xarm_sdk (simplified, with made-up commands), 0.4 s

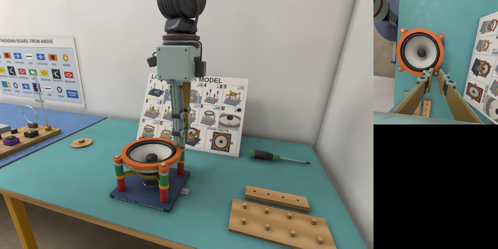R 593 -396 137, 0 0 -100, 100 -1 0, 18. Camera 95 -565 375, 89 27 -36, 30 -95 2
arm.set_servo_cartesian([593.1, -396.2, 137.4, -180.0, 0.3, 89.6])
arm.set_gripper_position(88)

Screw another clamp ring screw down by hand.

arm.set_servo_cartesian([593.2, -396.7, 135.7, -179.9, 0.2, 99.3])
arm.set_gripper_position(32)
